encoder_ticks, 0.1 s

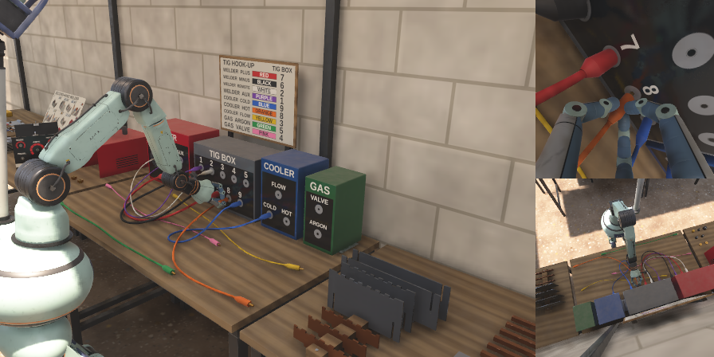R joints 0 41 113 -1 -39 60, 635 -3 67, 84 0 -54, 28 -86 43, 12, tips 0 -17 144, 7 4 141, -15 7 145. Torso joints 276. Base. Camera -529 -1393 782, 68 66 -33, 70 -71 1
2052,2514,3334,2041,1605,2726,12,0,-17,144,7,4,141,-15,7,145,276,0,0,2048

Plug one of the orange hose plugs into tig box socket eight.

2052,2519,3325,2042,1606,2725,0,-1,-3,137,0,-1,137,1,-5,135,276,0,0,2048
